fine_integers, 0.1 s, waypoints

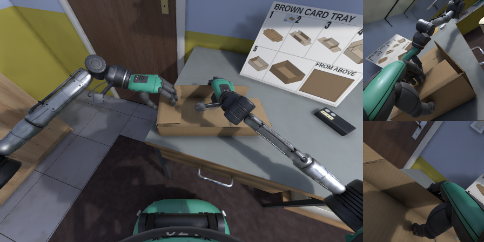R 572 -126 814, 46 5 -89, 89 4 46, 64, tips 16 11 124, 21 89 125, 4 90 125, -13 90 122, -28 94 108. L 481 62 857, 0 -40 -92, 1 92 -40, 56, tips 15 -11 124, 21 -82 125, 4 -83 126, -12 -82 122, -27 -85 110. Base. Head 0 44. Camera 165 1 1217, 57 0 -83, 0 -100 0
57213,-12609,81382,19158,20188,5145,6384,1556,1071,12399,2076,8934,12516,394,8976,12495,-1260,9029,12160,-2795,9352,10760,48147,6211,85656,171,30703,-6382,5581,1466,-1137,12417,2058,-8180,12514,423,-8257,12563,-1219,-8239,12185,-2747,-8455,10961,0,0,0,7,7672

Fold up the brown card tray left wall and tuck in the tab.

57290,-12643,80671,19052,20352,5115,6869,1547,573,12414,2071,8877,12513,397,8868,12500,-1253,9009,12163,-2801,9183,10803,48199,6135,85287,174,30765,-6077,5665,1467,-1102,12412,2059,-8159,12513,404,-8391,12592,-1223,-8219,12183,-2747,-8459,10959,-3,-6,2,-71,7655
